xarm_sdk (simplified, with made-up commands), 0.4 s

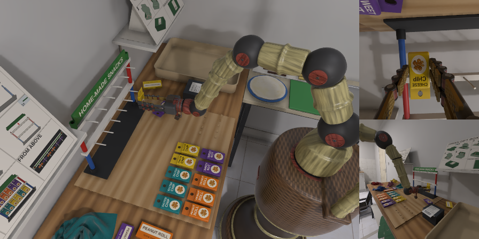R 802 -183 902, 99 -2 -16, 2 100 0, 45. Base. Camera 401 652 1832, 16 -63 -76, -96 -28 2
arm.set_servo_cartesian([802.2, -183.2, 901.9, 178.5, 80.6, 177.1])
arm.set_gripper_position(291)
base.move(0.0, 0.0, 0.0)

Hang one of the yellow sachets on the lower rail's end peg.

arm.set_servo_cartesian([831.8, -183.0, 895.7, 179.6, 81.4, 178.2])
arm.set_gripper_position(287)
